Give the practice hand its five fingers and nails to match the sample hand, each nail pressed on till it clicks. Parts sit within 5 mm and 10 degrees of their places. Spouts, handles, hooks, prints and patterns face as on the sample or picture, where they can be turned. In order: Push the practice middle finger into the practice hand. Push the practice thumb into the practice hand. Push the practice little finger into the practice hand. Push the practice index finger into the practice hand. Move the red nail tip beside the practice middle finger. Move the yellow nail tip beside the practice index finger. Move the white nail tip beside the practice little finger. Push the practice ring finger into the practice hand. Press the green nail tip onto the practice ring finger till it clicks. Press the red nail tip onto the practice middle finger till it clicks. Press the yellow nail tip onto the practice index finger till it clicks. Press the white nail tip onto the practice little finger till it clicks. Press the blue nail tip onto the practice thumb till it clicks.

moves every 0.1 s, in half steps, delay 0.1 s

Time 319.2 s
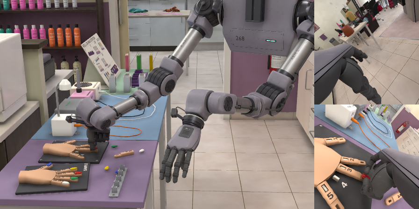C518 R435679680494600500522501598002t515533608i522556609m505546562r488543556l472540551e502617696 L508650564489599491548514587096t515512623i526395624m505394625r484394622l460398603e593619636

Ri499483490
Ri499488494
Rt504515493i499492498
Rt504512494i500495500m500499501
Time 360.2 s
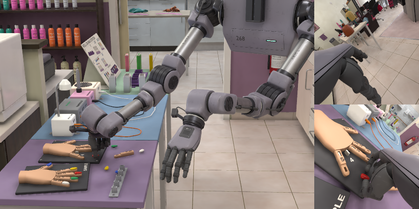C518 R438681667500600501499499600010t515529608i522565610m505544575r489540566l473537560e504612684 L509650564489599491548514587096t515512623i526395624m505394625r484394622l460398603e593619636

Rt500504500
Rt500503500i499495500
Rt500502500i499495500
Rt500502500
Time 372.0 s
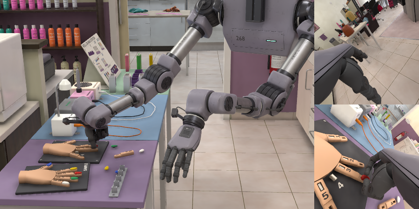C518 R436677682509600501513497599000t513532610i521551606m505544569r489541561l473538555e498613694 L509650564489599491548514587096t515512623i526395624m505394625r484394622l460398603e593619636

Rt504514493i499492496m500500499
R502494499499500504500i499492495m500500498r500500499l500500499
R504488499501500510500t504515492i499491495r500501498
R510488499500500513500i499491495m500500497r500501498l500501498
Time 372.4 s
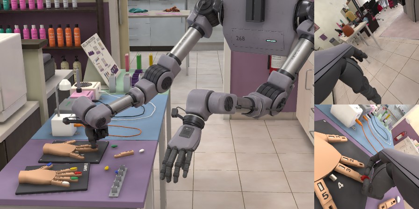C518 R436676682506600501513498599000t513532610i521550606m505544568r488541560l473539555e500615696 L509650564489599491548514587096t515512623i526395624m505394625r484394622l460398603e593619636

R514490498500500513500i499492495r500501497l500501498
R508494499499500509500t504513493i499493496m500500497l500501498
Rm500501498r500501498l500501498
Rt505512494i500494497m500501498
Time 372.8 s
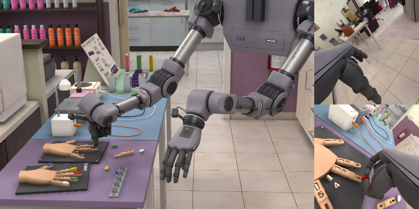C518 R437675682499600501513499599000t513532610i521550606m505544564r488542557l472540552e503620699 L509650564489599491548513587096t515512623i526395624m505394625r484394622l460398603e593619636

Rt504511494
R501500497i500495497r500500499
R502500487500496500500t502509497i499493496
R500500475497494499500t501507498
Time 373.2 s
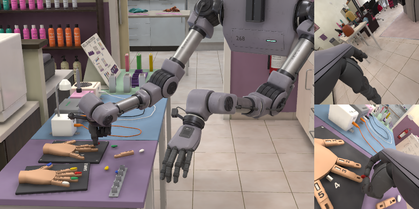C518 R437675681499600501513499599000t515537608i521549606m505545563r488543556l472540551e503619698 L509650564489599491548514587096t515512623i526395624m505394625r484394622l460398603e593619636

R502500466496492499500t501507497i500497500
R501500464496492499500t502508496i500496499
R502502472497494499500t502508496
R500500485i500495498
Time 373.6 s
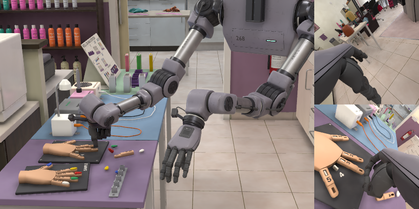C518 R438675674500600498508502600000t515539607i521549607m505545563r488543556l472540551e504617693 L509650564489599491548514587096t515512623i526395624m505394625r484394622l460398603e593619636

Rt501507497
hold
Rt501504499i500497499m500501498r500501498l500501498
Rt501501500i500499501m500501500r500500501l500499500
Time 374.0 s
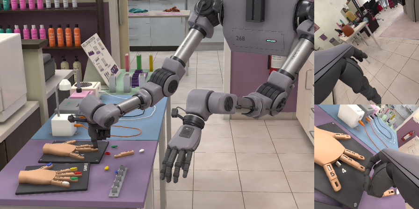C518 R437675673500600498507502600000t515540608i521549608m505545563r488543556l472540551e504617693 L509650564489599491548514587096t515512623i526395624m505394625r484394622l460398603e593619636

R500502500i500499500m500499502r500499502l500499502
Rt501502499m500499504r500498504l500498503
Rm500499504r500499503l500499503
Rr500499503
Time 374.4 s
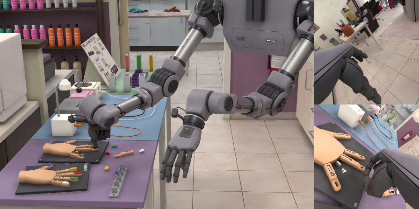C518 R437675673500600498507502600000t515539609i521549609m505544565r488542558l472539553e504617693 L509650564489599491548514587096t515512623i526395624m505394625r484394622l460398603e593619636

Ri500499500m500500502
Rl500500501
R509498495500490500500t500500499i500503500m500500502r500500501l500500501
R518498490502478499500t500494500i501510501m500499504r500499503l500499503
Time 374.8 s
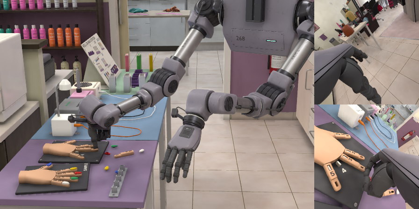C518 R438675673500600498504502600000t515539609i521550609m505544568r488541560l473539555e505618693 L509650564489599491548514587096t515512623i526395624m505394625r484394622l460398603e593619636

R527498487502470499500t500490500i501515501m500500505r500499505l500499504
R531496484502468499500t500490501i501513501m500500505r500499505l500499504
R529496485503468501500t500494500r500500503
R523496486503472501500i500502500
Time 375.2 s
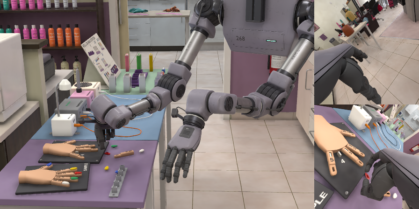C518 R444674670500600500481500598011t515529609i523565610m505544574r489540566l473538559e513624695 L509650564489599491548513587096t515512623i526395624m505394625r484394622l460398603e593619636

R515498493502482499500
R506500498500494500500
hold
hold
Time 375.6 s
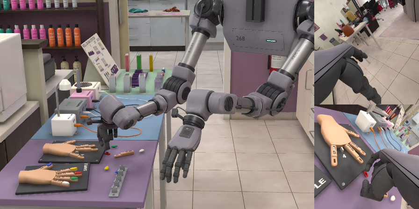C518 R446674669500600500473500596011t515528608i523565610m505544574r489540566l473538559e516626696 L509650564489599491548514587096t515512623i526395624m505394625r484394622l460398603e593619636

R503502489500488500500
R505502475500472500500
R509502462500454500500
R511502450500438500500
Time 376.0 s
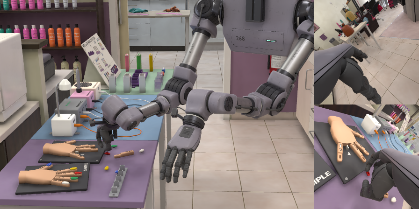C518 R447674664500600500455500589011t515528608i523565610m505544574r489540566l473538559e519628695 L509650564489599491548514587096t515512623i526395624m505394625r484394622l460398603e593619636

R513502441501426502500
R514504437501424502500
R511506442500430500500
R509510449498438501500
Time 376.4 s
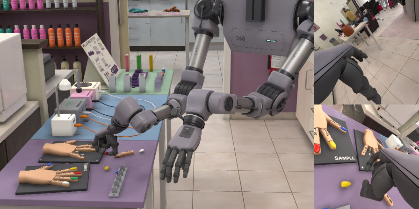C518 R450675651500600501415499552011t515528608i523565610m505544574r489540566l473538559e528631696 L509650564489599491548514587096t515512623i526395624m505394625r484394622l460398603e593619636

R507518464498456501500
R506526479498476501500
R501518491498490501500
R499506498498496501500
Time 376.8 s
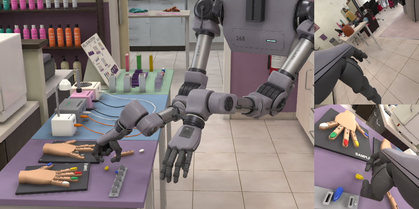C518 R451679645499600501405499532011t515528608i523565610m505544574r489540566l473538559e531632697 L509650564489599491548514587096t515512623i526395624m505394625r484394622l460398603e593619636

hold
hold
R497510497500498500500
R491520492501496502500
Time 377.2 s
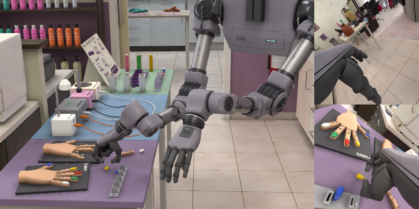C518 R450680645499600500405499530011t515528608i523565610m505544574r489540566l473538559e531632697 L509650564489599491548514587096t515512623i526395624m505394625r484394622l460398603e593619636

R492522494
R497518497
R500510500
hold
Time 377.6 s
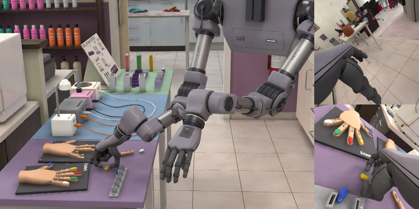C518 R449683644499600500404498529011t515528608i523565610m505544574r489540566l473538559e530632696 L509650564489599491548514587096t515512623i526395624m505394625r484394622l460398603e593619636

R500500500
hold
Rt501503500i500498500
Rt501506500i500495500
hold
Rt500503500i500495500
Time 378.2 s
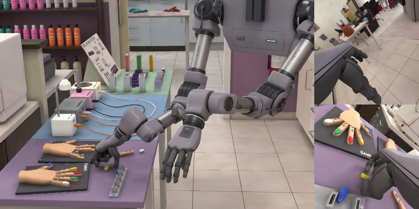C518 R449683644498600500404498529004t516533608i522561610m505544574r489540566l473538559e530632696 L509650564489599491548514587096t515512623i526395624m505394625r484394622l460398603e593619636

Ri500495500
Rt500501500i500495500
Rt500502500
Rt500499499i500499499
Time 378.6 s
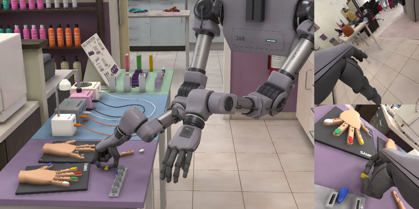C518 R449683644498600500404498529001t516534609i522556610m505544574r489540566l473538559e530632696 L509650564489599491548514587096t515512623i526395624m505394625r484394622l460398603e593619636

Rt500502498i500497498m500500499r500500499l500500499
Rt501504498i500496498m500500497r500500497l500500497
hold
Ri500496498m500500497r500500497l500500498
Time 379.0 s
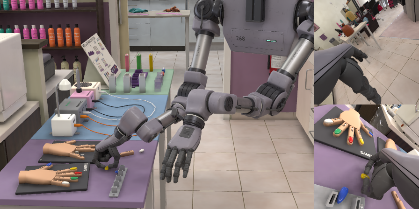C518 R449683644498600500404498529001t516533608i522556610m505544572r489540564l473538557e530632696 L509650564489599491548514587096t515512623i526395624m505394625r484394622l460398603e593619636

Rm500500497r500500497l500500498
Rm500500497l500500498
Rm500500497r500500497l500500498
R500498500t501506498i500494497m500500497l500501498
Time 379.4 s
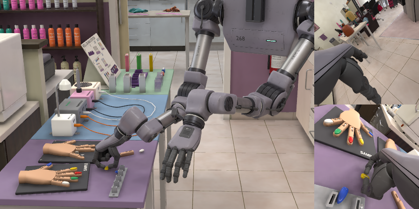C518 R449683644498600500404498529001t516533608i522556610m505544568r489540560l473538554e530632696 L509650564489599491548514587096t515512623i526395624m505394625r484394622l460398603e593619636

R500486500t501510496i499491495m500500497r500501498
R499474503t501512495i499489494
R495466512500508500500t502513494i499488493m500501498r500501498l500501499
R491464526500518500500m500501498r500501498l500501498
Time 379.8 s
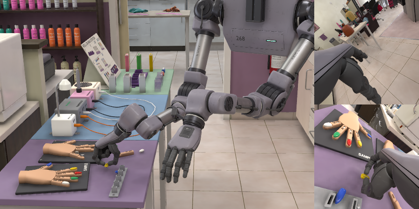C518 R449679645498600500405498531001t515533609i522556610m505544565r488541558l473539553e530632697 L509650564489599491548514587096t515512623i526395624m505394625r484394622l460398603e593619636

R484472549500534500500t502512494i499489493
R478486570500550500500t502511495i499490494m500500499r500501499l500501499
R472494589500564500500r500501499
R468498598501572502500t501510495i499491495
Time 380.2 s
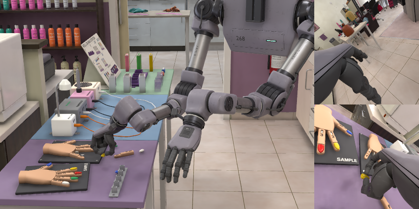C518 R445675660498600500422499563002t515533609i522556610m505545563r488542556l472540551e524632701 L509650564489599491548514587096t515512623i526395624m505394625r484394622l460398603e593619636

R466500603503574501500
R466500603502574499500
R468500596502568499500i499492495
R472500584502562499500t502509496
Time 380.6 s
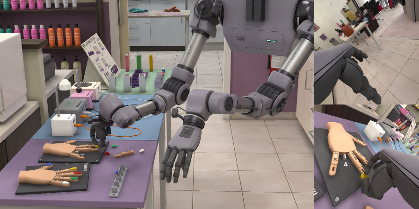C518 R438675681498600502465498594002t515533609i522556610m505545563r488543556l472540551e512628707 L509650564489599491548514587096t515512623i526395624m505394625r484394622l460398603e593619636

R478504564502548499500
R487508540502528499500
R495506518500514500500
hold
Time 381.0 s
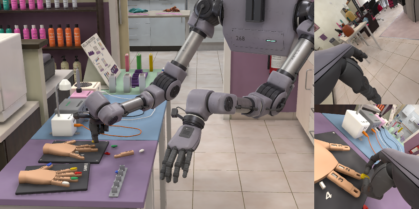C518 R435676691498600502490497599002t515533609i522556610m505545563r488543556l472540551e506626710 L509650564489599491548514587096t515512623i526395624m505394625r484394622l460398603e593619636

hold
hold
R491502497
R482506495
R484508497
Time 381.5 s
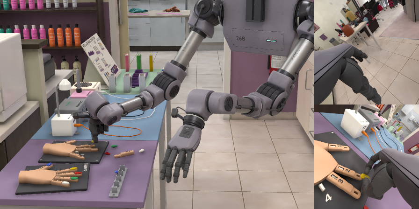C518 R433676691498600502490498599002t515533609i522556610m505545563r488543556l472540551e505624708 L509650564489599491548514587096t515512623i526395624m505394625r484394622l460398603e593619636

R491510499
R498508501
hold
hold
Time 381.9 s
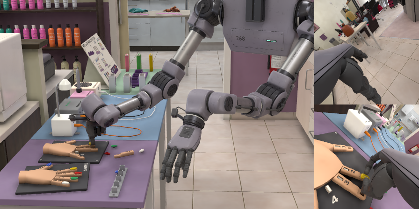C518 R431678691498600502490497599002t515533609i522556610m505545563r488543556l472540551e504624707 L509650564489599491548514587096t515512623i526395624m505394625r484394622l460398603e593619636

R500502500
hold
R500504500
hold
R500502500
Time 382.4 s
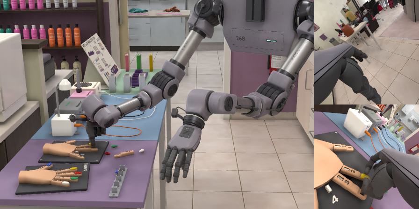C518 R431678691498600502490497599002t515533609i522556610m505545563r488543556l472540551e504623707 L509650564489599491548514587096t515512623i526395624m505394625r484394622l460398603e593619636

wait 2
Rt501505498i500496498
Rt499500500i500499500
Rt500499500i500501500
hold
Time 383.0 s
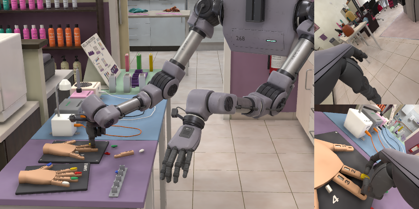C518 R431678691498600502490498599002t515533609i522556610m505545563r488543556l472540551e504624707 L509650564489599491548514587096t515512623i526395624m505394625r484394622l460398603e593619636

Rt500498500i500502500
Rt500498500i500502500
Rt500495500i500506500m500499503r500499503l500499502
Rt501497500i501506500m500499507r500498506l501498505
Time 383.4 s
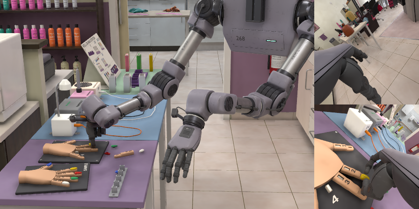C518 R431679691498600502490498599006t515530609i522559610m505544564r488542556l472540552e504624707 L509650564489599491548514587096t515512623i526395624m505394625r484394622l460398603e593619636

Rt500499500m500498507r500497507l501498506
Rm500500506r500499506
Rm500500504r500500504l500500503
Rm500501503l500500502
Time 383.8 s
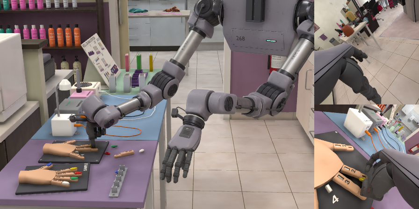C518 R431678691498600502490498599009t515529609i522563610m505543572r489540564l473538558e504624707 L509650564489599491548514587096t515512623i526395624m505394625r484394622l460398603e593619636

Rm500500502
Rr500500501
hold
R500498500
R502492499
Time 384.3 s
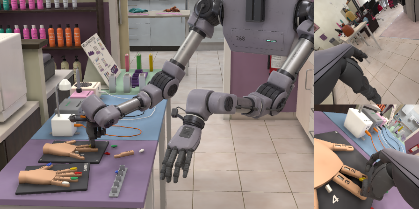C518 R431678691498600502490498599009t515529609i522563610m505543574r489540566l473538559e504624707 L509650564489599491548514587096t515512623i526395624m505394625r484394622l460398603e593619636

R502484499
R506478498
R510478497
R508486498
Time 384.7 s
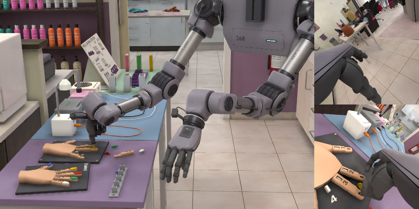C518 R432675690498600502490498599009t515529609i522563610m505543574r489540566l473538559e505624709 L509650564489599491548514587096t515512623i526395624m505394625r484394622l460398603e593619636

hold
hold
R499488498500492500500
R501478497500482500500
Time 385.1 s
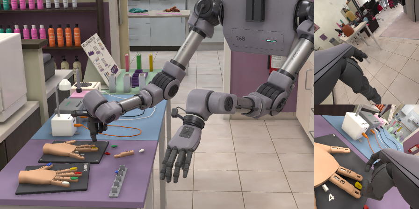C518 R433673690498600502489497599009t515529609i522563610m505543574r489540566l473538559e505625709 L509650564489599491548514587096t515512623i526395624m505394625r484394622l460398603e593619636

R501484497499472498500
R501494497499462498500
R499498496500458500500
R500500494500458500500
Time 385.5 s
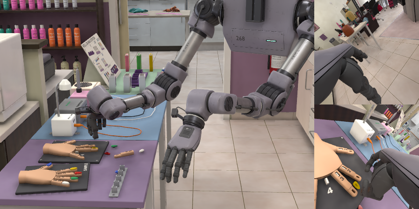C518 R433670690499600502466498594009t515529609i522563610m505543574r489540566l473538559e509628714 L509650564489599491548514587096t515512623i526395624m505394625r484394622l460398603e593619636

R500498494499458498500
R501498496497458499500
R499500496498458501500
R499500496500456500500
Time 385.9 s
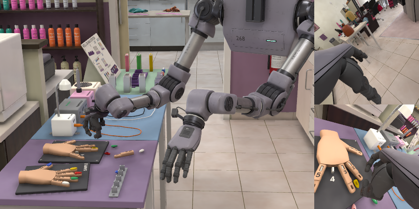C518 R433670688499600501438499578009t515529609i522563610m505543574r489540566l473538559e513631722 L509650564489599491548514587096t515512623i526395624m505394625r484394622l460398603e593619636

R498498494500458500500
R498498494499458498500
R498498494499458498500
R500498494497458499500
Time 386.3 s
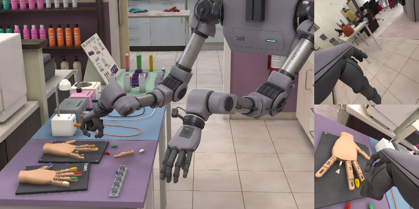C518 R433670687500600501416499554009t515529609i522563610m505543574r489540566l473538559e515632729 L509650564489599491548513587096t515512623i526395624m505394625r484394622l460398603e593619636

R500498494498458501500
R498498494500458500500
R499498496500464500500
R499498496499474498500
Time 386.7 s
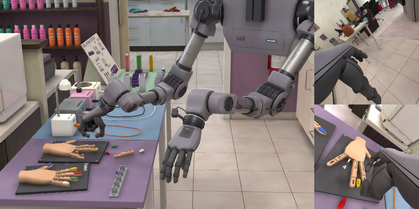C518 R433669686500600501403500525009t515529609i522563610m505543574r489540566l473538559e515632738 L509650564489599491548513587096t515512623i526395624m505394625r484394622l460398603e593619636

R499500498499486498500
R499500498
hold
hold
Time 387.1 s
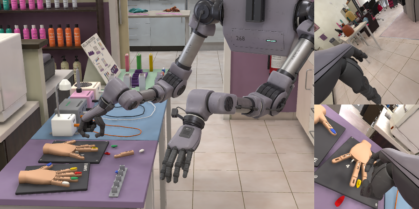C518 R433669685501600500401501516009t515529609i522563610m505543574r489540566l473538559e514632739 L509650564489599491548514587096t515512623i526395624m505394625r484394622l460398603e593619636

Rt504502500i500504502m500500501
Rt524514502i502519508m500499515r500499507l500499502
Rt542532495i505552505m500529545r500506531l501498514
Rt543548481i507568488m500581544r497547553l496522540
Rt522555468m500601513r492598527l487566537
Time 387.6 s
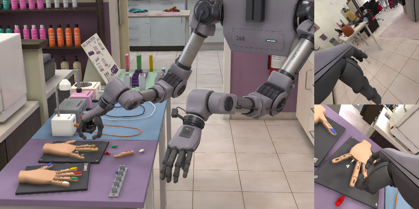C518 R433669685501600500401501516014t550549609i526601619m505555609r489541588l474535569e514632739 L509650564489599491548514587096t515512623i526395624m505394625r484394622l460398603e593619636

Rt497546470i503524485m500575486r492590502l484580512
Rt489525483i501508493m500532482
Rt495506497i500497503m500507495r499512491
Rt499495506i495456518m500477513r501494505l499502497
